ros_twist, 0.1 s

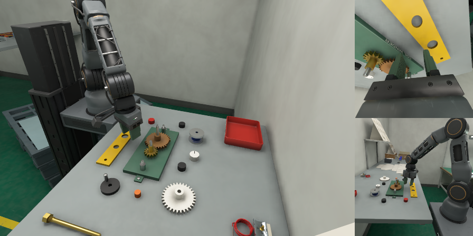R 335 -231 57, 5 12 -99, -88 47 1, 42. Base. Camera 621 -750 482, -19 83 -53, 97 25 5

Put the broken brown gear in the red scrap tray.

twist: {linear: {x: 0.056, y: 0.009, z: 0.021}, angular: {x: 0.18, y: -0.04, z: -0.67}}
gripper: {position: 0.042}
cmd_vel: {linear: {x: 0.000, y: 0.000}, angular: {z: 0.00}}
